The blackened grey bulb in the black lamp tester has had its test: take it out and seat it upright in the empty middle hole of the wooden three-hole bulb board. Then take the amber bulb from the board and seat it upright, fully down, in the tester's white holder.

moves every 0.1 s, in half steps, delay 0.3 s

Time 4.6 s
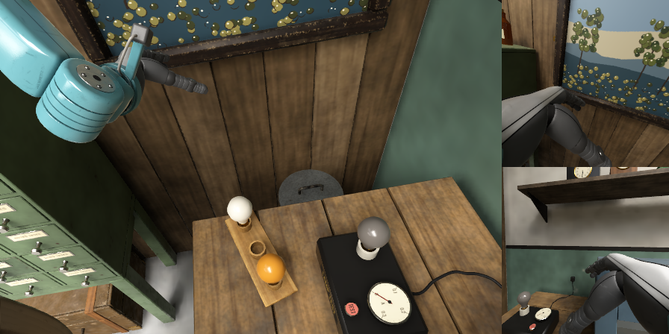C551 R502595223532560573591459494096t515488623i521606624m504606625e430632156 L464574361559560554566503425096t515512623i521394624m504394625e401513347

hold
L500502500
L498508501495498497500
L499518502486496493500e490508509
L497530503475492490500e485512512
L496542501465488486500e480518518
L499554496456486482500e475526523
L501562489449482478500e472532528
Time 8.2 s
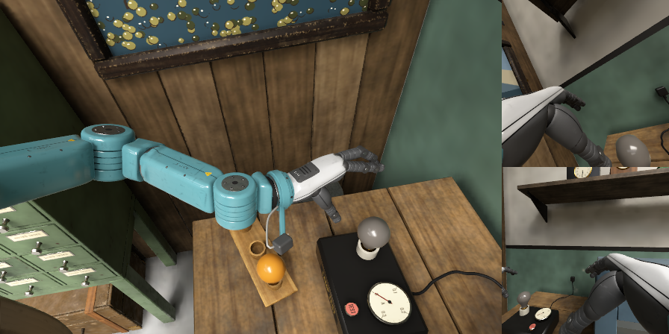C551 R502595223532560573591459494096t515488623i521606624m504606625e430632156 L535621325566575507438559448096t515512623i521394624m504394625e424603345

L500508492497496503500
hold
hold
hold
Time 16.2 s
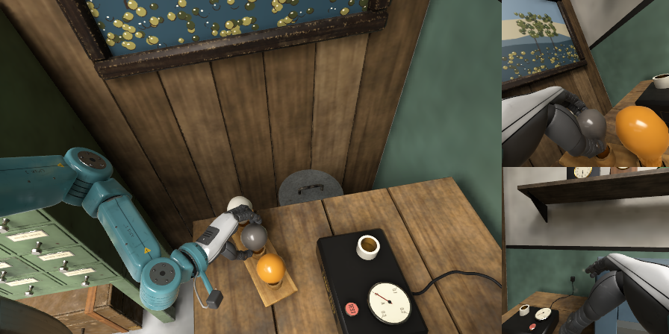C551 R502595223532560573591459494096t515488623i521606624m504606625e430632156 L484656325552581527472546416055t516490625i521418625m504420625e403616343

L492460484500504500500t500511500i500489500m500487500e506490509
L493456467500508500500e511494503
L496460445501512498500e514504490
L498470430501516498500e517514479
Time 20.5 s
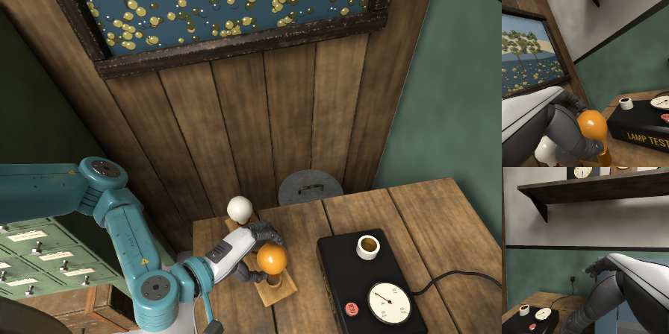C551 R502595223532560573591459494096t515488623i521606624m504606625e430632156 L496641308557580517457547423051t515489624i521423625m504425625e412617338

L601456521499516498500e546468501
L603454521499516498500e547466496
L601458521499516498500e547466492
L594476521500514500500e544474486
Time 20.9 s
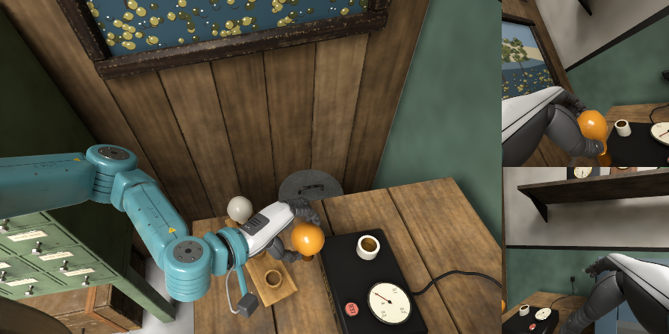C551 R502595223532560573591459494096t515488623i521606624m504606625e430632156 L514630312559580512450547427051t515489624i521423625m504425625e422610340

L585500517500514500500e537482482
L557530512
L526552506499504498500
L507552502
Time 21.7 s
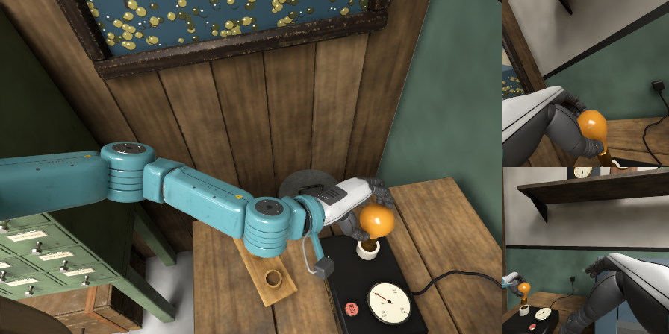C551 R502595223532560573591459494096t515488623i521606624m504606625e430632156 L543630317560580502440547435051t515489624i521423625m504425625e434605335

hold
L500502500
L500504500
L500508500
L500510500t500479498m501507499
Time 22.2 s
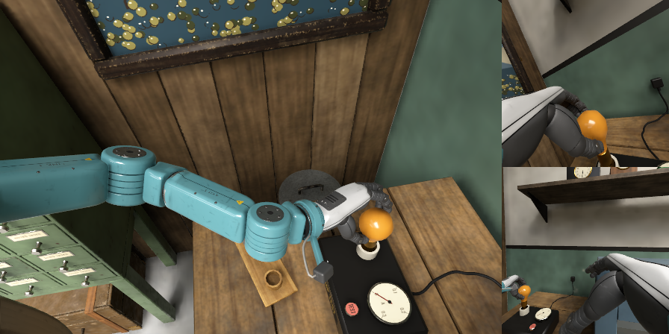C551 R502595223532560573591459494096t515488623i521606624m504606625e430632156 L543632317560580503440547435051t515489624i521423625m504425625e434606334

L500510500
L500510500
L500510500
L500510500
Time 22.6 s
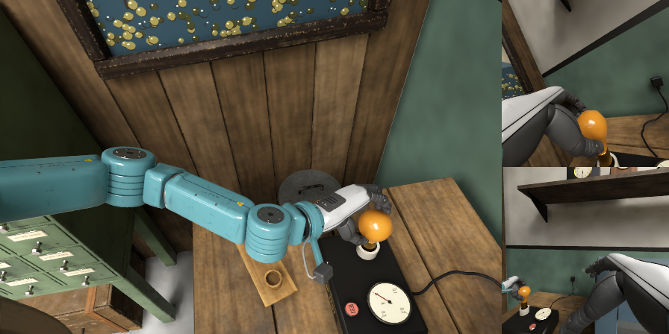C551 R502595223532560573591459494096t515488623i521606624m504606625e430632156 L543634317560580503440547435051t515490624i521423625m504425625e434606333

L500510500
L500510500
L500510500t502478497i500513498
L500510500
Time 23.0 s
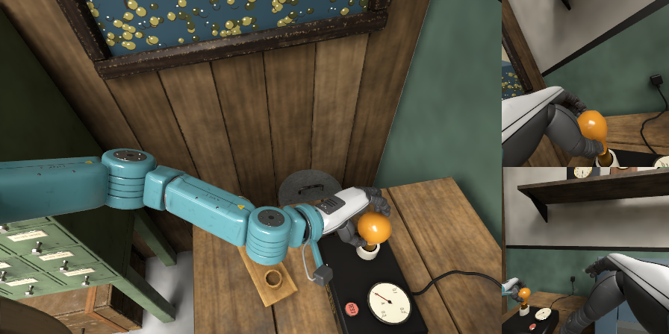C551 R502595223532560573591459494096t515488623i521606624m504606625e430632156 L543636317560580503440547435051t514490625i521423625m504425625e433607333

L500510500
L500512500
L500512500
L500510500
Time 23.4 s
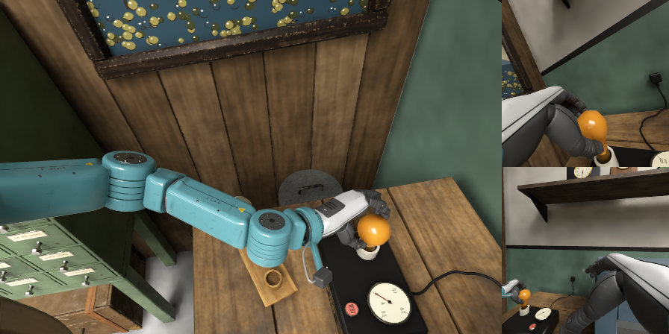C551 R502595223532560573591459494096t515488623i521606624m504606625e430632156 L543638317560580503440547435051t514490624i522423625m504425626e433608332

L500506500
hold
hold
Lt501489499i499507499m500504499
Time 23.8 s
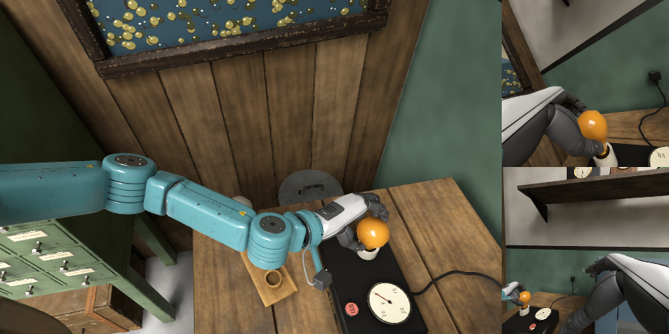C551 R502595223532560573591459494096t515488623i521606624m504606625e430632156 L543640317560580503440547435051t514490624i522423626m504425626e433609331

Lt500501500i500501500m500501500
Li500499500m500499500
L498500501t500501500i500498500m500498500
Lt500501500i500498500m500497500
L498498501t500502500i500498500m500497500
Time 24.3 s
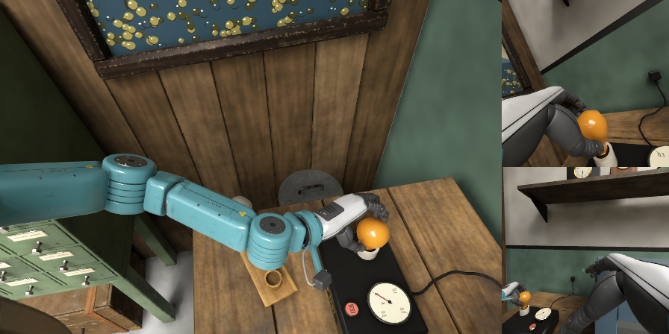C551 R502595223532560573591459494096t515488623i521606624m504606625e430632156 L543640317560580503440547435052t515491624i522422626m504424626e433609331

L492486500t500507500i500491500m500489500e497490513
L481472499t500511500i500486500m500485500
L469456500t500514500i500483500m500482500
L460444498m500487500
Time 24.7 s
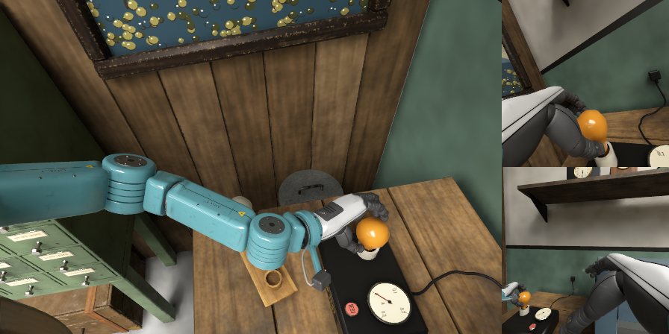C551 R502595223532560573591459494096t515488623i521606624m504606625e430632156 L543640317560580503440547435057t515492624i522420626m504421626e433609332

L458432498t500503499i499494499m500493499
L460428498
L464432497t500499500e491474529
L471440499
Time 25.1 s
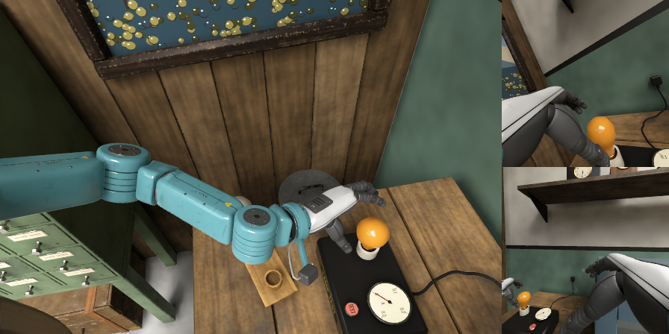C551 R502595223532560573591459494096t515488623i521606624m504606625e430632156 L537632317560580503440547435091t515507624i522401626m504402626e430606337

L481456499
L487470499
hold
L498496501
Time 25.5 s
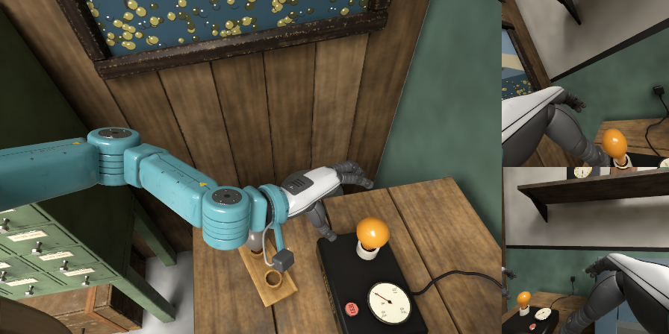C551 R502595223532560573591459494096t515488623i521606624m504606625e430632156 L529618317560580503440547435092t515507624i521399625m504400625e427602344

L500500500
hold
hold
hold
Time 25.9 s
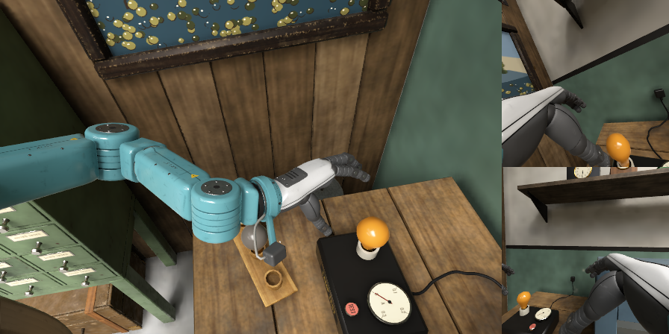C551 R502595223532560573591459494096t515488623i521606624m504606625e430632156 L527614317560580503440547435092t515506624i521399625m504400625e427601345

hold
hold
hold
hold
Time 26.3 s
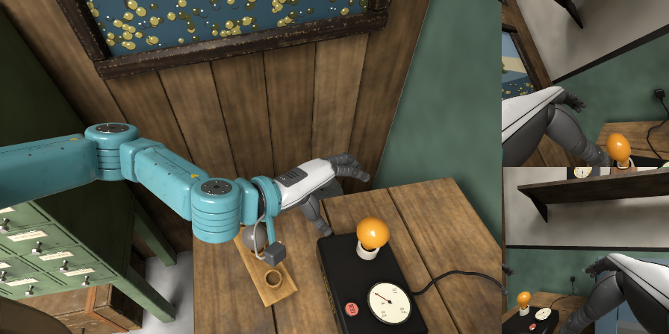C551 R502595223532560573591459494096t515488623i521606624m504606625e430632156 L527614317560580503440547435092t515506624i521399625m504400625e427601345

hold
hold
hold
hold
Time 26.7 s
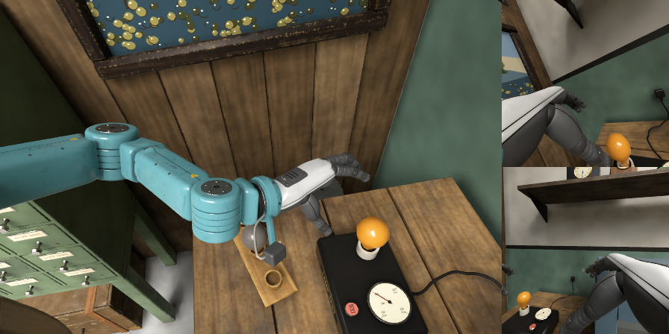C551 R502595223532560573591459494096t515488623i521606624m504606625e430632156 L527614317560580503440547435092t515506624i521399625m504400625e427601345

done
